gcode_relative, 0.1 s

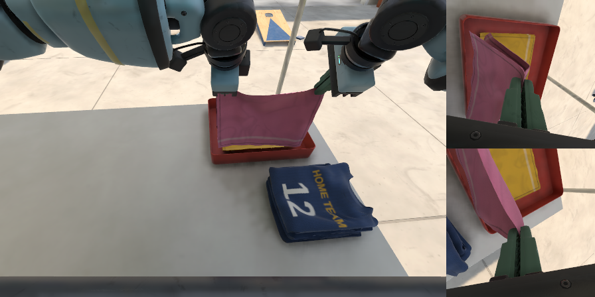R 571 -233 299, 53 0 -85, 85 0 53, 2. L 574 -5 299, 53 -1 -85, 85 -1 53, 2. Base. Head 0 50. Camera 189 -1 530, 64 0 -77, 0 -100 0

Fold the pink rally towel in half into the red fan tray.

T1 G91 G1 X0.0 Y0.0 Z0.0 A0.0 B0.0 C0.0 S0.0
T2 G91 G1 X0.0 Y0.0 Z0.0 A0.0 B0.0 C0.0 S0.7
M100 (base) -0.1 -1.8 0.0
